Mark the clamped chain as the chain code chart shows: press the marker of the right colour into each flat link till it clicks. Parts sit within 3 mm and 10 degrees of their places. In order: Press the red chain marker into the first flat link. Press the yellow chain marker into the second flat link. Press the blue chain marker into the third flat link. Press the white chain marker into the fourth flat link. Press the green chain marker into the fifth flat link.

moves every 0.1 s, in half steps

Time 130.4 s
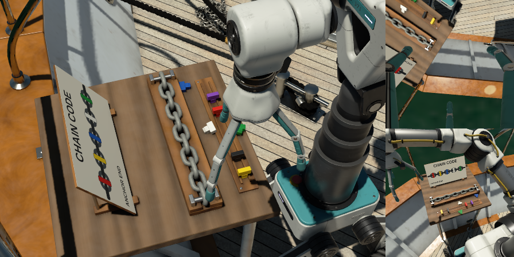C552 R522689380501600500534500406175t500404700i583548700m417548700e520639470

R503498500
B496501500
B484504500
B469508500
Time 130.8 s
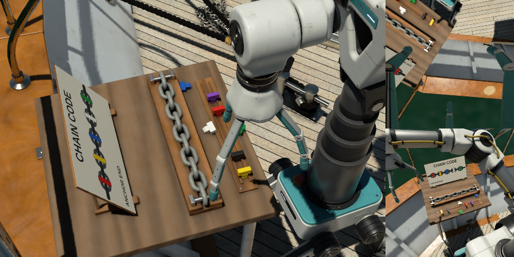C552 R525689381501600500534499406175t500404700i583548700m417548700e523639470

B456512500
B448515500
B444516500
B447514500
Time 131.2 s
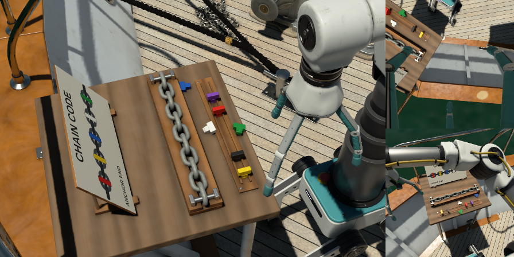C552 R549689382501600500534500406175t500404700i583548700m417548700e545639471

B455512500
B467508500
B482504500
hold
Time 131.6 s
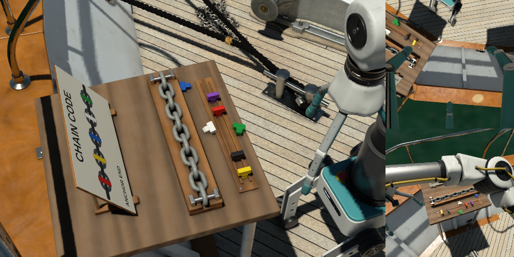C552 R562689383500600500534500406175t500404700i583548700m417548700e559639473

hold
hold
hold
hold
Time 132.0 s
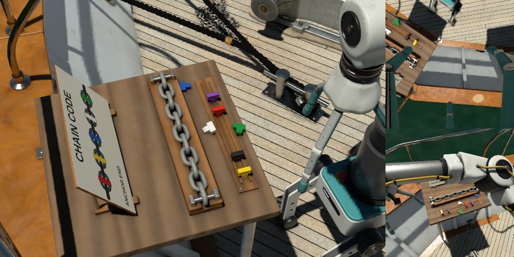C552 R561689384501600500534500406175t500404700i583548700m417548700e559639473

hold
hold
hold
hold
R501504507497506500500t500506500i495497500m505497500
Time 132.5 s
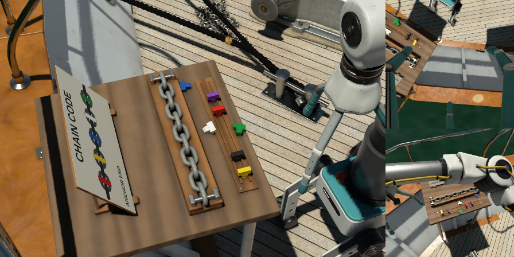C552 R561689384501600500534500406175t500404700i583548700m417548700e559639473

R494510515496516498500t500512500i490494500m510494500
R484522535492532496500t500512500i490494500m510494500
R477534551487548493500t500511500i491495500m509495500
R467546569483564491500t500511500i490495500m510495500e418506615
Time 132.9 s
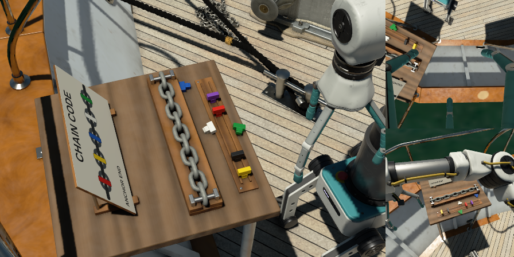C552 R559692387502600496521496402150t500419700i571541700m429541700e553639480

R463556580480574488500t500511500i491495500m509495500e416510632
R461560586479578483500t500511500i491494500m509494500e421512643
R461562586480580480500t500511500i491494500m509494500e430520647
R459562588480580475500t500511500i490494500m510494500e438526645
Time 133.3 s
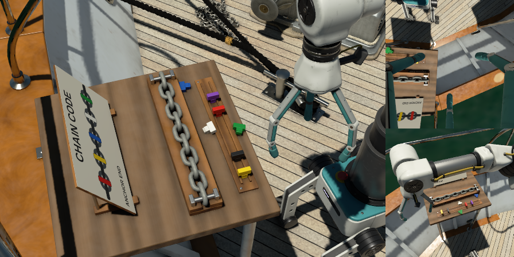C552 R553701399505598483480485403121t500434700i559533700m441533700e541640502

R461564586482580474500t500511500i490495500m510495500e448532645
R461564586482580471500t500511500i490495500m510495500e457536643
R463564585483580468500t500511500i490494500m510494500e467538643
R461564584486580466500t500512500i490494500m510494500
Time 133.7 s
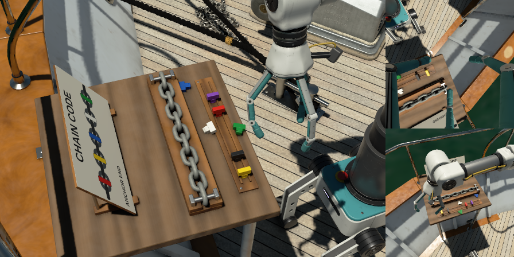C552 R546711412509595470439482423091t500449700i546526700m454526700e533645525

R461564584486578463500t500512500i490494500m510494500
R460564585486576460500t500512500i490494500m510494500
R460564585486574460500t500512500i489494500m511494500
R460562585487574457500t500506500i489494500m510494500
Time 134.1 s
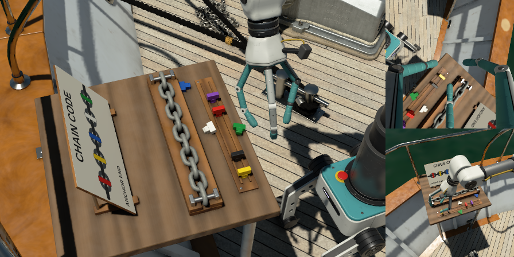C552 R540721425513590458410493456060t500465700i533519700m467519700e531653546

R461564584489572453500t500505500i495497500m505497500e514562631
R461564584490572452500t500503499i498499499m502499499
R461566584491570449500t500510498i492495498m509495498
R461564584491568446500t500501500i499499500m502499500
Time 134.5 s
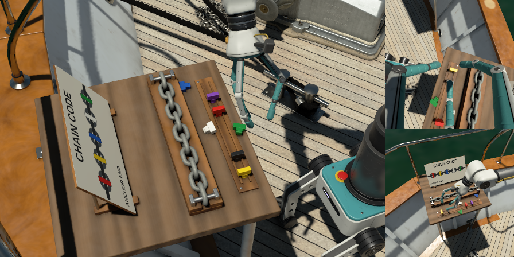C552 R534731437517583446402516494044t500472699i525515699m475514699e534662566

R460564582491566446500
R460564582491564443500i503502501
R460566582493562442500e545560589
R460566585493560439500e548554584
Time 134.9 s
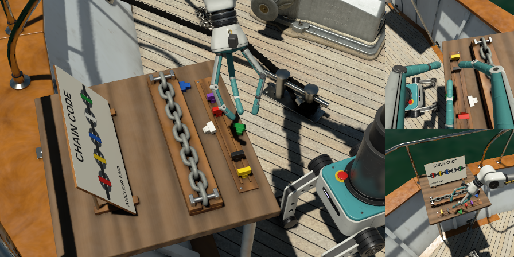C552 R527740450520574436415546526045t500471700i525515700m475514700e540673582

R459566583493558437500
R460566582495556435500
R460566582497554434500
R464562577496550437500
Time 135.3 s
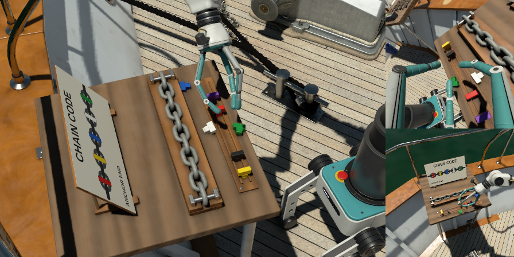C552 R521750462523564426447572546045t500471700i525515700m475514700e547681593

R467554572497544441500
R475542555497532454500
R482528539498522466500
R490514520
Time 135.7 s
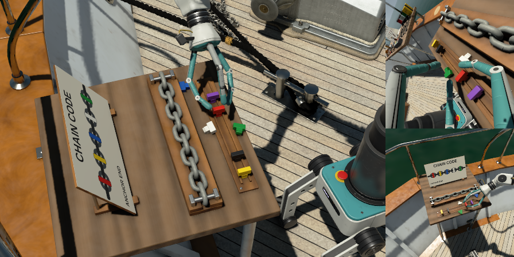C552 R516758472524555420479583552045t500471700i525515700m475514700e551686598

R496506508500506490500
R501500502
hold
hold
hold
